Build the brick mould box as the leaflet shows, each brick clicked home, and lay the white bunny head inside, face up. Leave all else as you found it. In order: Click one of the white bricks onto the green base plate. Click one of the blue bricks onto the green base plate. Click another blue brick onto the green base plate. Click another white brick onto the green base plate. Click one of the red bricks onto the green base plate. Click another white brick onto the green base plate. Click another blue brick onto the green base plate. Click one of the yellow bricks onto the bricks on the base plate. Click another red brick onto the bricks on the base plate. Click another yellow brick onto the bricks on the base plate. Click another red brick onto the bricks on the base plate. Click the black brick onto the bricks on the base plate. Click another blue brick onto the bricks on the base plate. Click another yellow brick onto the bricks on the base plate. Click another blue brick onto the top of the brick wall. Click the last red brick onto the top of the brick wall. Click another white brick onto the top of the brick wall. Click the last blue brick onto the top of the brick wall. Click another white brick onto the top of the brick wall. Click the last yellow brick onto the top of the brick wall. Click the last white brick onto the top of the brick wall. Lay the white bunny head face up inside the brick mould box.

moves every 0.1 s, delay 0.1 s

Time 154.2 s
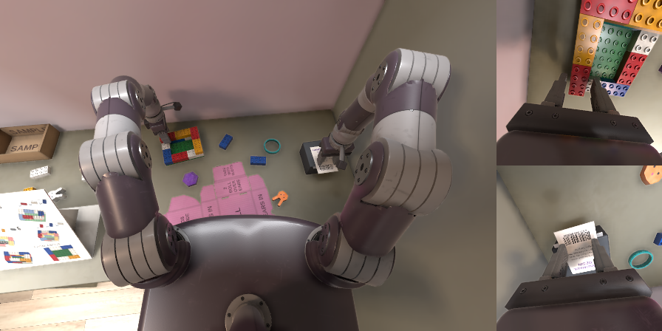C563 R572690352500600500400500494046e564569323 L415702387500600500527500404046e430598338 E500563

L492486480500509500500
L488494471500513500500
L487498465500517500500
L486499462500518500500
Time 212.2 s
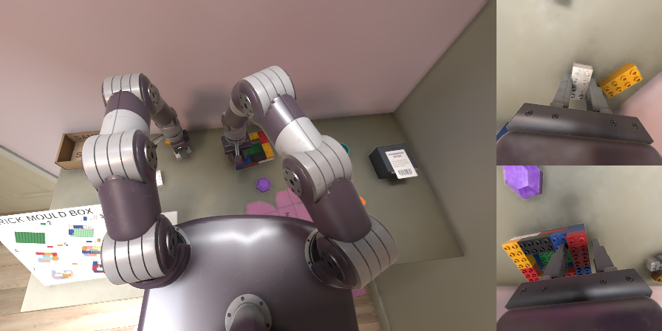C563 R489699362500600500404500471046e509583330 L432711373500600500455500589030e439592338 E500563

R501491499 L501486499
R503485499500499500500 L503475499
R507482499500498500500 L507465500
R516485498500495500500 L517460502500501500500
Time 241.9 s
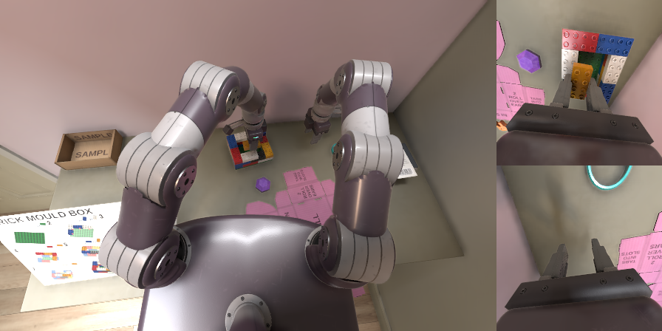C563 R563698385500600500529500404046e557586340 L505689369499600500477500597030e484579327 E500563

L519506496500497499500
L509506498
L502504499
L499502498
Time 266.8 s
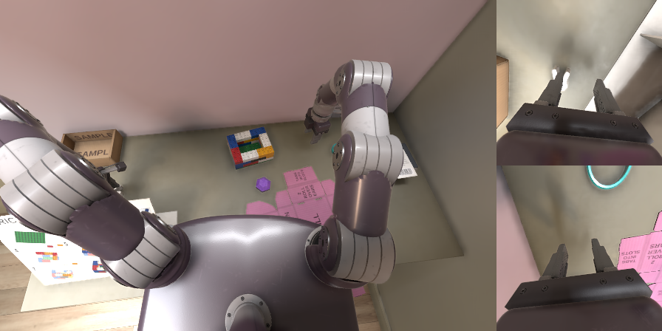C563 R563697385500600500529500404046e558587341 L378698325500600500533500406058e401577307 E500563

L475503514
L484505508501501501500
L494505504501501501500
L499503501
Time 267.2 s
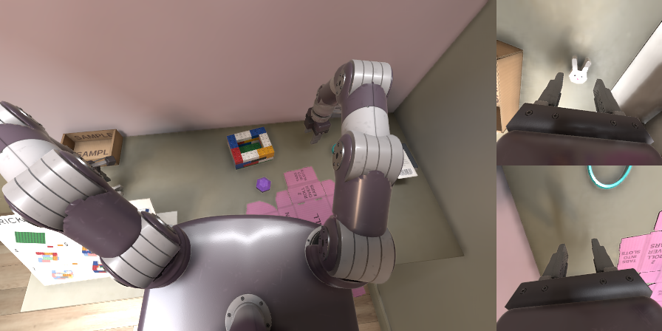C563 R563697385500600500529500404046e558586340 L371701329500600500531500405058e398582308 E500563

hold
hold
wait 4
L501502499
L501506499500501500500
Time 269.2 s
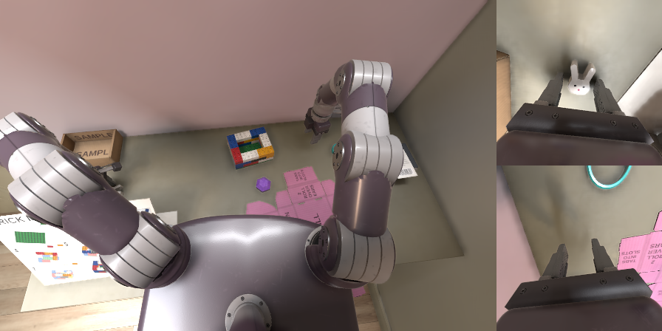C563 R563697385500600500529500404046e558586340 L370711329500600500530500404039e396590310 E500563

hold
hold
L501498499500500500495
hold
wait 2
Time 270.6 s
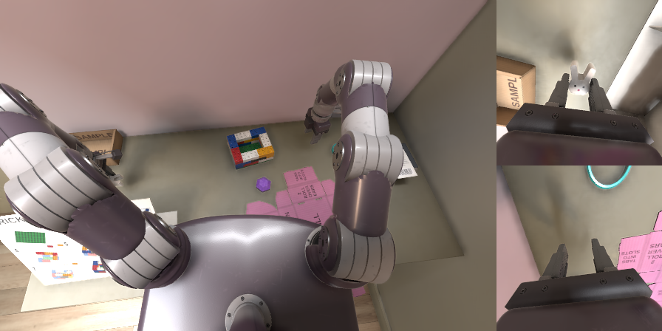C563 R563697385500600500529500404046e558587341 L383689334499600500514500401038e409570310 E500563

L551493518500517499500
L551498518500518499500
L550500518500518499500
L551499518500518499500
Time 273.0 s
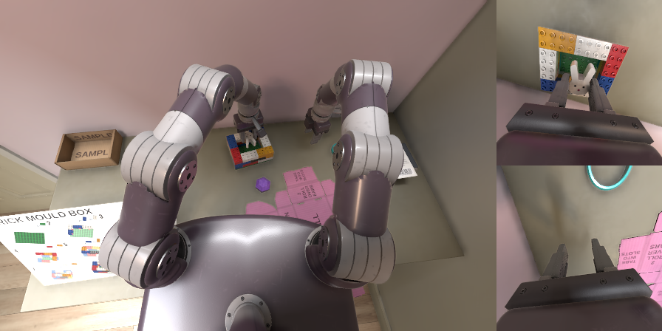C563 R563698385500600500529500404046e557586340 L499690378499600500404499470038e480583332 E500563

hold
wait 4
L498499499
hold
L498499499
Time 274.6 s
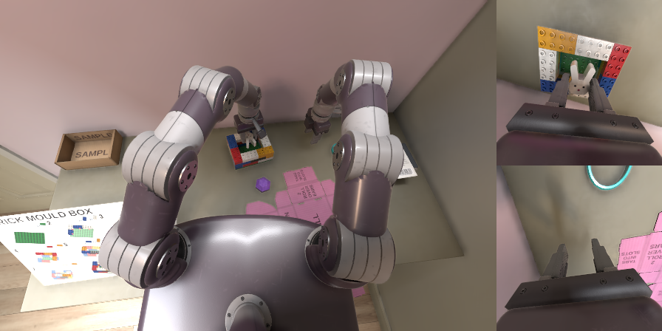C563 R563698385500600500529500404046e557586340 L499691378500600500404500470038e481584332 E500563

L500506499500501500500
L499509499
L499512499
L499515499
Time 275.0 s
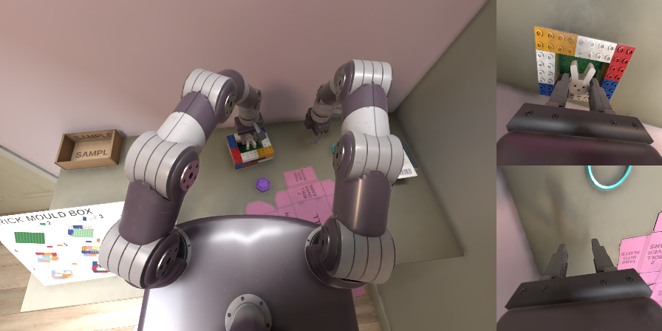C563 R563698385500600500529500404046e557586340 L500695378500600500404500471038e481587333 E500563

L499517499
L499517500
L499517499
L500515499
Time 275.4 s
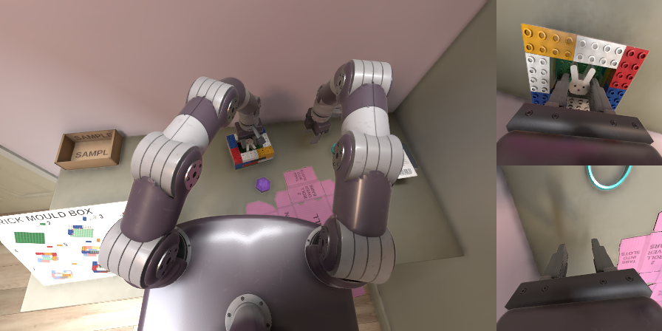C563 R563698385500600500529500404046e557586340 L499702378500600500404500471038e482592334 E500563

L500512499
L499508499
L499505499
L499502499
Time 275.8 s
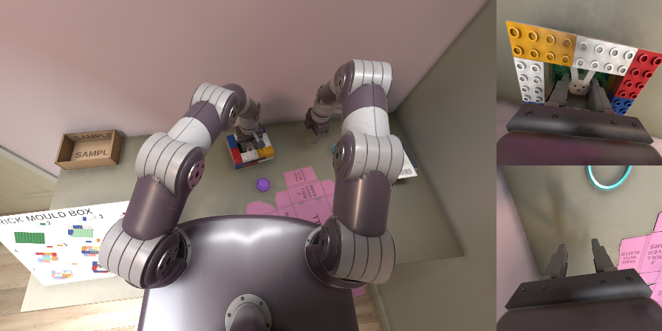C563 R563698385500600500529500404046e557586340 L499708378500600500404500471038e482597335 E500563

hold
hold
L499499499500500500510
hold
hold
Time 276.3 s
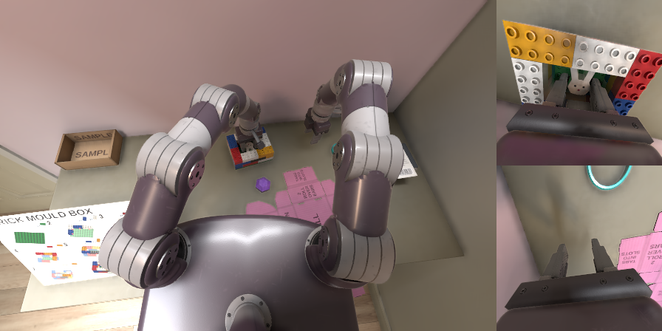C563 R563698385500600500529500404046e557586340 L499708378500600500404500471048e482598335 E500563

hold
L500497499
L500492499
L499485499
L499478499
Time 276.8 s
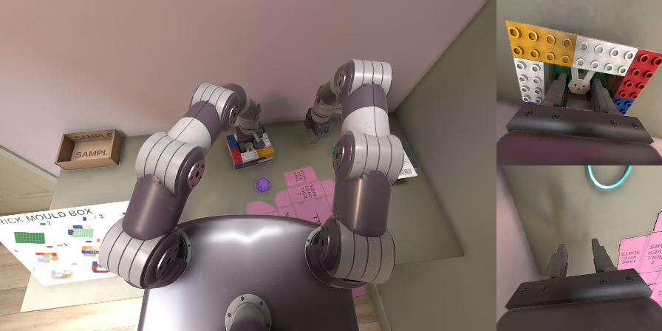C563 R563698385500600500529500404046e557586340 L500707378500600500404500471048e482597335 E500563

L499471499
L499467498
L498464495
L496464490
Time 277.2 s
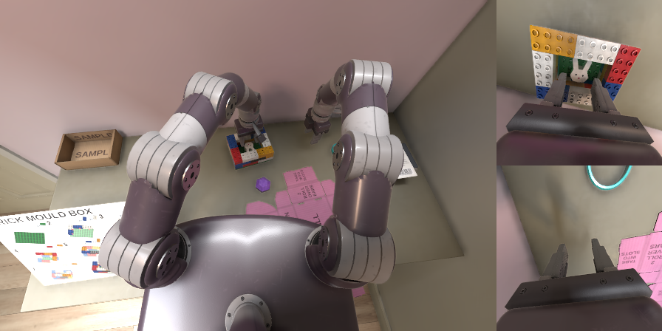C563 R563698385500600500529500404046e557586340 L499693378500600500404500471048e481584332 E500563

L492466482
L488469474
L487475471499500500527
L488482472
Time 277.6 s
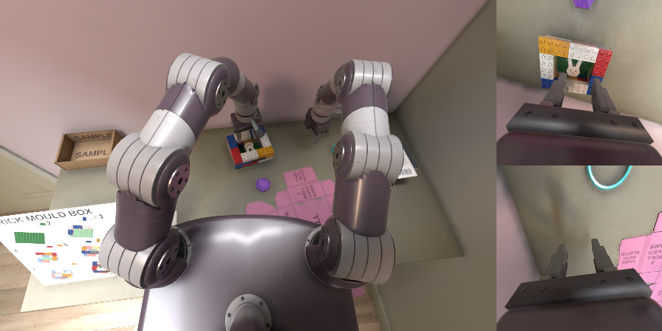C563 R563698385500600500529500404046e557586340 L496679370500600501404500471049e477569324 E500563

L490490478
L494496487
L497499495
L499500498
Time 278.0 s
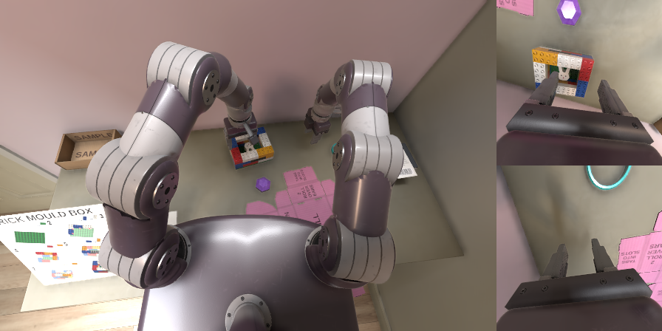C563 R563698385500600500529500404046e557586341 L493675363500600500404500471075e476564321 E500563

hold
hold
hold
hold
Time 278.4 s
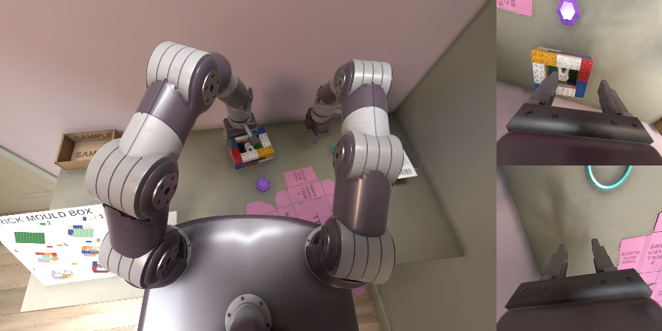C563 R563698385500600500529500404046e557586340 L493676362500600500404500471075e476564321 E500563

hold
hold
hold
hold
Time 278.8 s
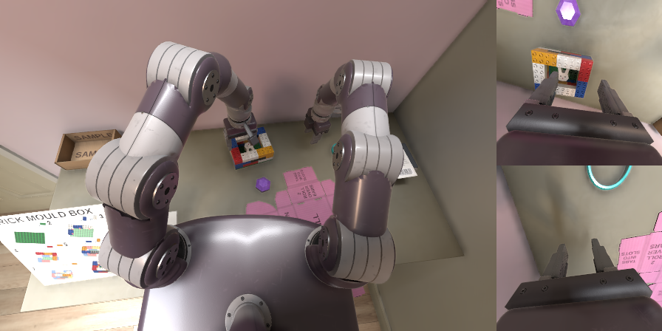C563 R563698385500600500529500404046e557586340 L493676362500600500404500471075e476564321 E500563

hold
hold
hold
hold
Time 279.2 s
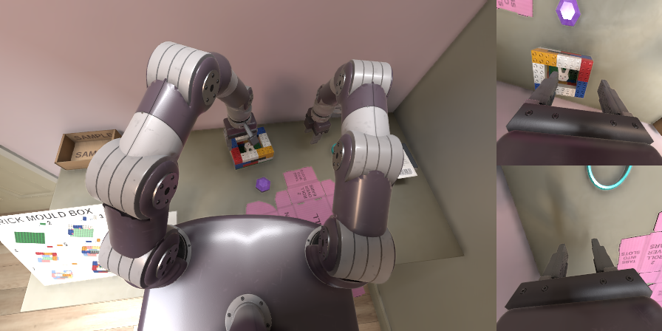C563 R563698385500600500529500404046e557586340 L493676362500600500404500471075e476564321 E500563

done
